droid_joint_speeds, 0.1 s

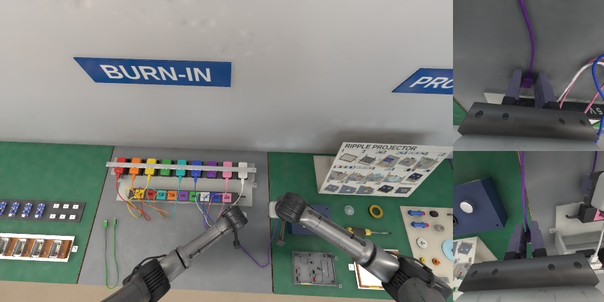R joints 4 40 -52 116 27 -85 59, 270 -199 149, -1 0 -100, 5 100 0, 11. L joints 1 2 -56 76 -1 -73 50, 257 -32 20, 7 -1 -100, 10 99 0, 26. Torso joints 620. Base. Head 0 69. Camera 216 0 943, 36 0 -93, 0 -100 0

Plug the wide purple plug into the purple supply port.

[0.00, 0.00, 0.00, 0.00, 0.00, 0.00, 0.00, 1.00, 0.00, -0.01, 0.00, -0.05, 0.00, 0.05, 0.00, 0.72, 0.000, 0.000, 0.000, 0.00, 0.00, 0.00]
